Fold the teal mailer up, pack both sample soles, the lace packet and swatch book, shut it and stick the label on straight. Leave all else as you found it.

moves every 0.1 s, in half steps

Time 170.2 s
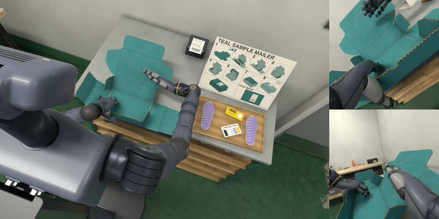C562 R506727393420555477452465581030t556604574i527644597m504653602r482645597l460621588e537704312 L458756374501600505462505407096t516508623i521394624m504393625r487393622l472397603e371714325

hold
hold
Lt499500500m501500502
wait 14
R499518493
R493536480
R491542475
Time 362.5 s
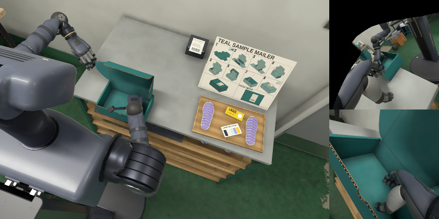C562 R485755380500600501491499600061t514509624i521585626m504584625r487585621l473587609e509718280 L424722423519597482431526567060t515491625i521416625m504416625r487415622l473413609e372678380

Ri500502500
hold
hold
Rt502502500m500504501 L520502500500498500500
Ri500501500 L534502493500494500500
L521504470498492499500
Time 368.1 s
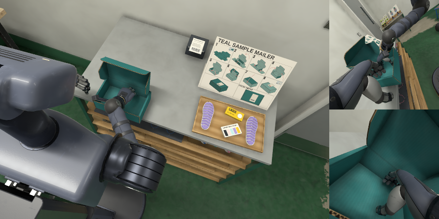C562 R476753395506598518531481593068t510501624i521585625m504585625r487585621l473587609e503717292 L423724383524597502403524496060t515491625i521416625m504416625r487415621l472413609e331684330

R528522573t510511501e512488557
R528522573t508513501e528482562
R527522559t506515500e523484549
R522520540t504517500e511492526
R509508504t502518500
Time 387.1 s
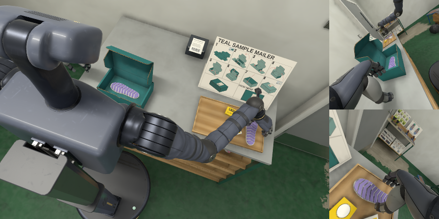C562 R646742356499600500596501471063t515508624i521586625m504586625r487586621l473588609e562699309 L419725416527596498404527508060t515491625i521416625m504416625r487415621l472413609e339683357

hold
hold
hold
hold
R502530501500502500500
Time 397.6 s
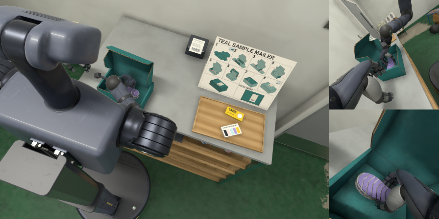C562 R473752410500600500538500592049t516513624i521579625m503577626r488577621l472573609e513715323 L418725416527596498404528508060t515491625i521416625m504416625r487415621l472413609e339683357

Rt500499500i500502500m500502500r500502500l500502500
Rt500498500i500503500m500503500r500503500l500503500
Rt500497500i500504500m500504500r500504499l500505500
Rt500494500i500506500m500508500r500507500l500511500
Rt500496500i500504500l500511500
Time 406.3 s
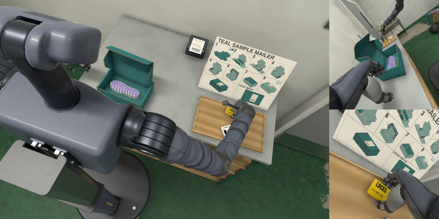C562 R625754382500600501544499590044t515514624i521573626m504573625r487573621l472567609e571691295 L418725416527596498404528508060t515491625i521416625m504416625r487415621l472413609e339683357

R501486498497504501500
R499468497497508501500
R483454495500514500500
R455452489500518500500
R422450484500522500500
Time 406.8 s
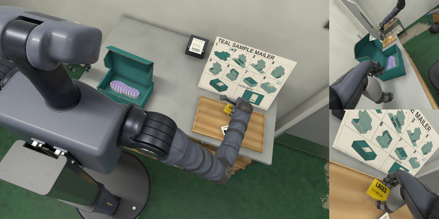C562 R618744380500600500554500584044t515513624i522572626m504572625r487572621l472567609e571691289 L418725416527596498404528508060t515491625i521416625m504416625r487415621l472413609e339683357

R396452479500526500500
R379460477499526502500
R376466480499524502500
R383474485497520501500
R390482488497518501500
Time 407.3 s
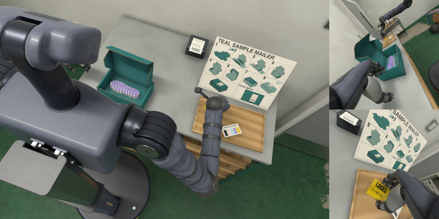C562 R589735375500600501570499571044t515513624i522572626m504572625r487572621l472567609e560698278 L418725416527596498404528508060t515491625i521416625m504416625r487415621l472413609e339683357

R390488488499516502500
R388490487499516502500t502524496i499484496 L501500498
R386490486497516501500
R385490488497514501500
R386490493497514501500
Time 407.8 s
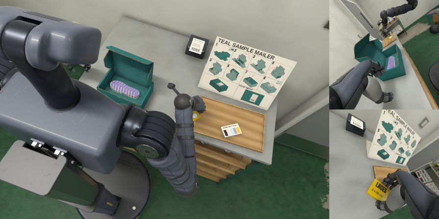C562 R556731371500600500582499558044t515513624i521572626m504572625r487572621l472567609e545708280 L418725416527596498404528508060t515491625i521416625m504416625r487415621l472413609e339683357

R387492495499514502500
R386494501499510502500
R388496509497508501500e439526541
R393498517498506499500e426524547
R397498523
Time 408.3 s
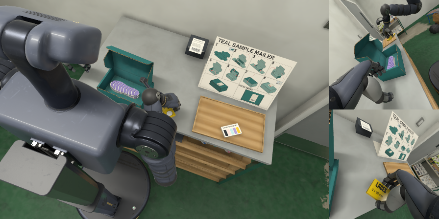C562 R526729373501600500587499550044t515513624i521572626m504572625r487572621l472567609e526716289 L418725416527596498404527508060t515491625i521416625m504416625r487415621l472413609e339683357

R397498532499494502500
R400500540499482502500
R401502543499464502500
R401502543499448502500e493500536
R399502542502442501500e500500537
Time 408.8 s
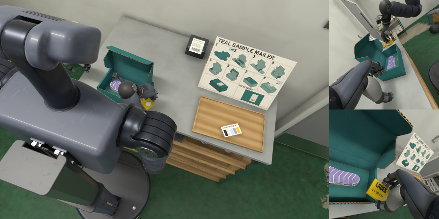C562 R498729384501600500568500574044t515513624i521572626m504572625r487572621l472567609e515718301 L418725416527596498404528508060t515491625i521416625m504416625r487415621l472413609e339683357

R401502543502444501500e494498539
R405504549499456502500e480496548
R413508556499468502500e469494557
R422514571501478503500e485488576
R434516578501486503500e511478596
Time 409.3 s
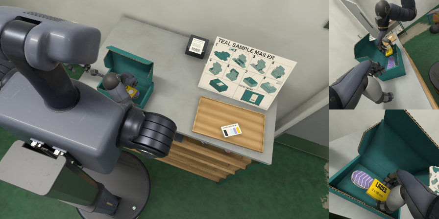C562 R474732400501600500540500592044t515513624i521572626m504572625r487572621l472567609e510716317 L418725416528596498404528508060t515491625i521416625m504416625r487415621l472413609e339683357

R465512552499492502500e517482568
R492504518
L501498498
hold
R501500498502500501500
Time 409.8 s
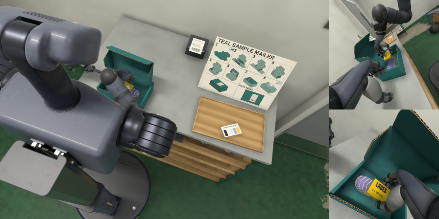C562 R471732404500600499538500592044t515513624i521572626m504572625r487572621l472567609e512714326 L418725416527596498404528508060t515491625i521416625m504416625r487415621l472413609e339683357

hold
hold
L500500500
hold
L500500500
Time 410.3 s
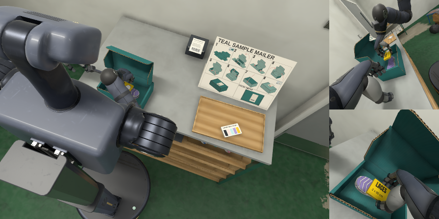C562 R471733404500600500538500592044t515513624i521572626m504572625r487572621l472567609e512714325 L418725416527596498404528508060t515491625i521416625m504416625r487415621l472413609e339683357

hold
hold
R504522515
R508544527
R510554528
R508556521
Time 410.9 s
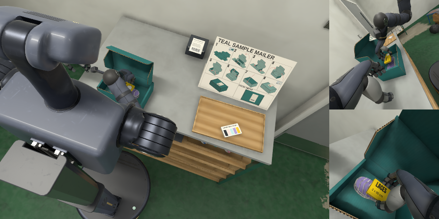C562 R472739408500600500538500592044t515513624i521572626m504572625r487572621l472567609e512714326 L418725416527596498404528508060t515491625i521416625m504416625r487415621l472413609e339683357

R504548510
R502536501
R501524498
R501516498
R500508500
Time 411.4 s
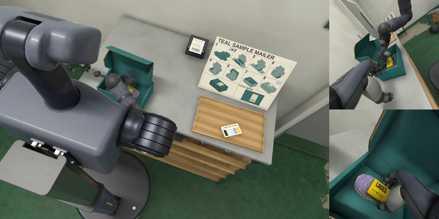C562 R473749410500600500538500592044t515513624i521572626m504572625r487572621l472567609e513715324 L418725416527596498404528508060t515491625i521416625m504416625r487415621l472413609e339683357

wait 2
Rt501512499i499492499m500496499
Rt500501500i500500501m500499500r500501500
Rt500499500i500502500m500502500r500502500l500502500
Rt500498500i500503500m500503500r500503500l500503500
Rt500498500i500505500m500504500r500504500l500505500
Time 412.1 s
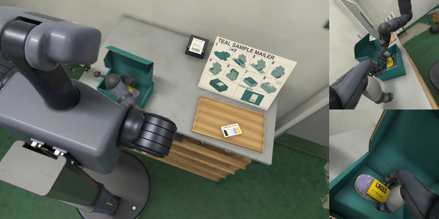C562 R473749410500600501538499592048t515510625i521573626m504574625r487574621l472568609e513715324 L418725416527596498404528508060t515491625i521416625m504416625r487415621l472413609e339683357

Rt500495500i500512500m500510500r500509500l500512500
Rt500487499i501523499m500517500r500517501l499523499
Rt500491500i501524498m500515500l500520498
Rt500497500i500511499r500509500
Ri500499500l501503499
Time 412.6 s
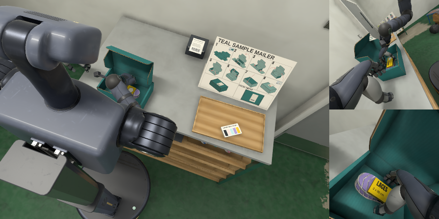C562 R473750410500600500538500592080t515499624i521597624m504591626r487591622l472592608e513715324 L418725416527596498404528508060t515491625i521416625m504416625r487415621l472413609e339683357

Ri500495501
hold
R500488500
R499470497e504496510
R496448483
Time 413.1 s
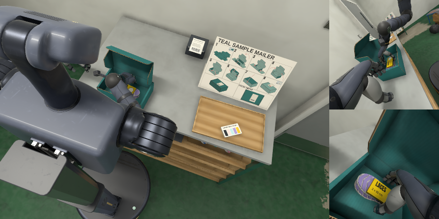C562 R473747410500600500538500592077t515501624i521593625m504592626r487593622l472594607e513714325 L418725416527596498404528508060t515491625i521416625m504416625r487415621l472413609e339683357

R492428457
R505426437500504500500
R533440423498512499500
R562460426498522499500
R582480441498532499500e530506454
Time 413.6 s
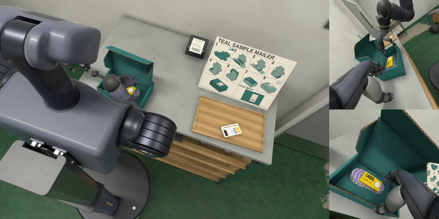C562 R479730394500600500546500589077t515501624i521593625m504593626r487593622l472594607e516716316 L418725416528596498404528508060t515491625i521416625m504416625r487415621l472413609e339683357

R594492453498544499500e529504458
R601496456498554499500e520504458
R604498455498556499500e515504459
R605498453498552499500e521502457
R607500454501540498500e535498454
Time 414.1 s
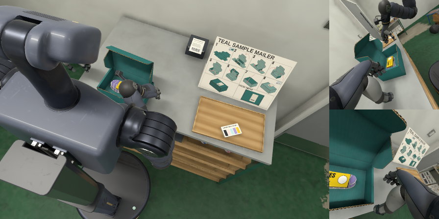C562 R503729382499600500578501562077t515501624i521593625m504593626r487593622l472594607e522717305 L418725416528596498404528508060t515491625i521416625m504416625r487415621l472413609e340683357

R606500456501524498500e534496441
R604502460e512494427
R603502462498500499500e511490422
R603504462499494497500e538482427
R604506464501490498500e560472430
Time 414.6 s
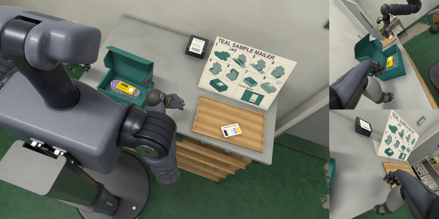C562 R534729370499600500586501552077t515501624i521593625m504593626r487593622l472594607e530714286 L418725416528596498404528508060t515491625i521416625m504416625r487415621l472413609e339683357

R605508469501486498500e569462430
R606510471500482500500e569452430
R605512473500478500500e568442431
R604512475501474498500e568434433
R605512478501466498500
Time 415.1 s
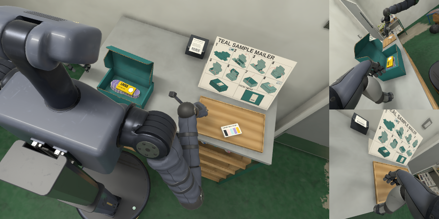C562 R563732362500600499574501567077t515501624i521593625m504593626r487593622l472594607e550700267 L418725416527596498404528508060t515491625i521416625m504416625r487415621l472413609e339683357

R606514480500458500500
R608518481500452500500
R609520484502444501500
R600516486502444501500
R580514491502450501500
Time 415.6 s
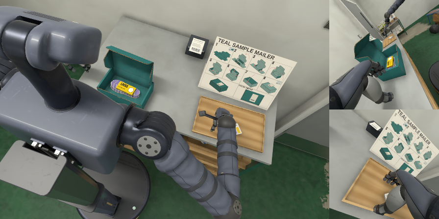C562 R592736358499600499535501594077t515501624i521593625m504593626r487593622l472594607e571673258 L418725416528596498404528508060t515491625i521416625m504416625r487415621l472413609e339683357

R567514491500454500500
R564514493501456498500e542448533
R564514493501454498500e522492535
R563512494500452500500
R560512497502452501500
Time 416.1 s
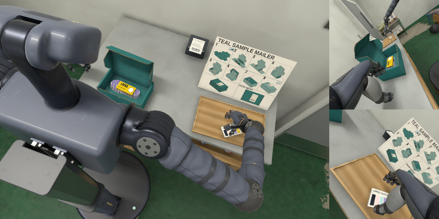C562 R611740356500600499491501600077t515501624i521593625m504593626r487593622l472594607e581664267 L418725416527596498404528508060t515491625i521416625m504416625r487415621l472413609e339683357

R544510499502460501500
R520504500
R503500499500494500500
hold
hold
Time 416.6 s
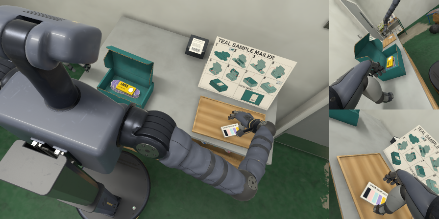C562 R616741356500600500473500596077t515501624i521593625m504593626r487593622l472594607e581669274 L418725416527596498404528508060t515491625i521416625m504416625r487415621l472413609e339683357

hold
R504530502
R503556503
R501554503
R500538500
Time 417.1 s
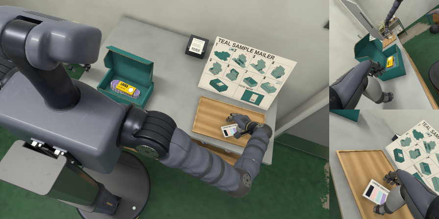C562 R617750356499600500473500596077t515501624i521593625m504593626r487593622l472594607e579676277 L418725416527596498404528508060t515491625i521416625m504416625r487415621l472413609e339683357

R500526500
R500518500
hold
hold
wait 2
Rm501500500
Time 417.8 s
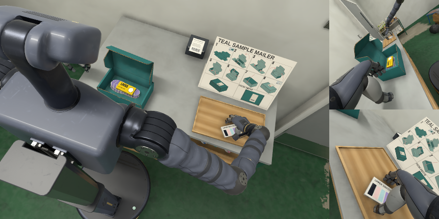C562 R617754356500600500473500596077t515501624i521593625m504592625r487593622l472594607e578678279 L418725416527596498404528508060t515491625i521416625m504416625r487415621l472413609e339683357

R498504499
L501498498
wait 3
Rt500505500i500495500m500495501r500495500l500496502
hold
Ri500495500m500495500r500495500l500496501
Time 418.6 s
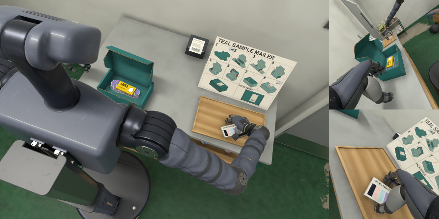C562 R617754357500600501473499596070t515505624i521588625m504591625r487588622l472590609e578678279 L418725416527596498404528508060t515491625i521416625m504416625r487415621l472413609e339683357

Rt500504500i500495500m500495500r500495500l500494501
Rt500504500i500495500m500495500r500495500l500494500
Rt500505500i500495500m500495500r500495500l500495500
Ri500495500r500495500l500496500
Rt500505500i500495500m500495500r500495500l500495500
